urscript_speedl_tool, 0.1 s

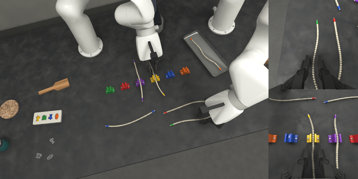R 13 769 446, 14 81 -57, -97 0 -24, 22. L 209 781 215, -53 84 -14, -26 0 96, 22. Camera 810, -8 91 40, 100 9 0

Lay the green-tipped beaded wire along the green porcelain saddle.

speedl(in_tool([0.000, 0.000, 0.000, 0.00, 0.00, 0.00]), a=5) # right
rq_move(193) # right
speedl(in_tool([0.000, 0.000, 0.000, 0.00, 0.00, 0.00]), a=5) # left
rq_move(254) # left
